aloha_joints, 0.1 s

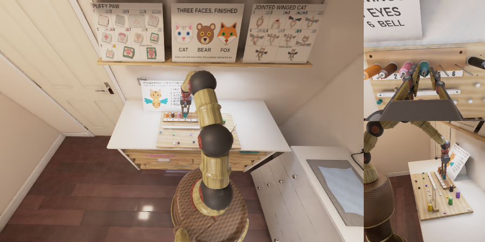R joints 21 36 25 73 0 46 10, 663 -246 972, -1 0 -100, -52 -85 0, 28. Torso joints 326. Base. Camera 45 151 1810, 52 -30 -80, -50 -87 0
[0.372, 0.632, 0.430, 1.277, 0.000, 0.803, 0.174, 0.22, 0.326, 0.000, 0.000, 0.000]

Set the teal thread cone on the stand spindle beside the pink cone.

[0.372, 0.632, 0.430, 1.277, -0.001, 0.803, 0.175, 0.29, 0.326, 0.000, 0.000, 0.000]
